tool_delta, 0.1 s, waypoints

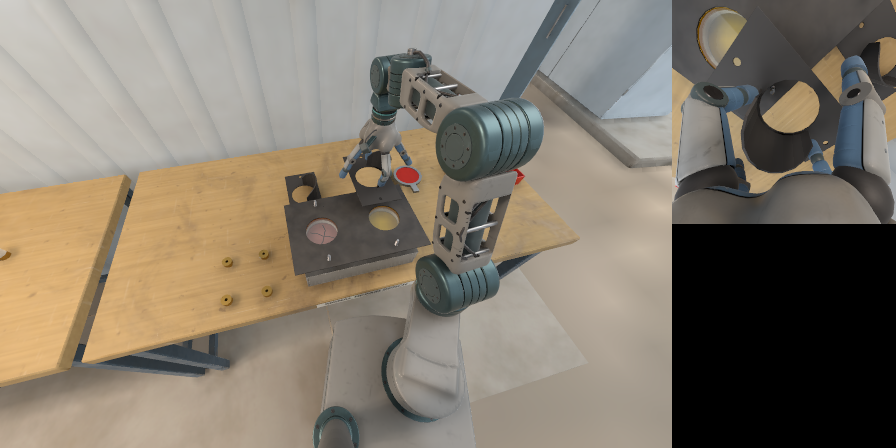R 117 501 550, 0 100 -1, -24 1 97, 96, tips 0 -57 157, 100 0 155, 0 59 157, -109 0 150. Base. Head 7 55. Camera 686, 0 82 57, 100 0 0

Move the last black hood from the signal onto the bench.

R503574499499500500485t500528493i500500500m500457488r500500500 B500500500 E500500
